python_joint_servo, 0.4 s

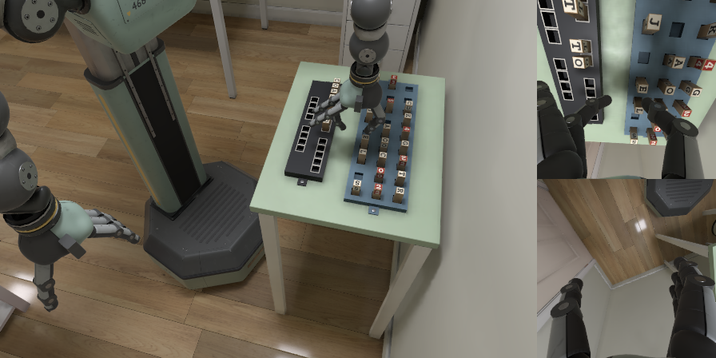R joints -7 126 -6 120 -59 23 37, 392 -467 232, 0 0 -100, 0 100 0, 126, tips 0 -75 145, 23 74 147, 0 74 147, -23 74 147. L joints 98 28 -116 95 -67 5 -3, 538 153 77, -1 0 -100, 93 36 -1, 42, tips 0 31 145, 23 -103 129, 0 -29 146, -23 -103 129. Torso joints 763. Base. Camera 811 -484 803, -40 44 -81, 80 59 -7
right.servo_j([-0.126, 2.193, -0.102, 2.101, -1.031, 0.404, 0.652])
right.gripper.move(0.126)
right.move_thumb(0.000, -0.075, 0.145)
right.move_index(0.023, 0.074, 0.147)
right.move_middle(0.000, 0.074, 0.147)
right.move_ring(-0.023, 0.074, 0.147)
left.servo_j([1.704, 0.489, -2.016, 1.659, -1.177, 0.090, -0.047])
left.gripper.move(0.042)
left.move_thumb(0.000, 0.031, 0.145)
left.move_index(0.023, -0.103, 0.129)
left.move_middle(0.000, -0.029, 0.146)
left.move_ring(-0.023, -0.103, 0.129)
torso.move(0.763)
base.move(0.000, 0.000, 0.000)

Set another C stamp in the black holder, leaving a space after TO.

right.servo_j([-0.132, 2.187, -0.105, 2.103, -1.027, 0.394, 0.653])
left.servo_j([1.667, 0.336, -2.050, 1.318, -1.154, 0.195, -0.204])
left.gripper.move(0.043)
left.move_index(0.023, -0.102, 0.129)
left.move_ring(-0.023, -0.102, 0.129)
torso.move(0.767)
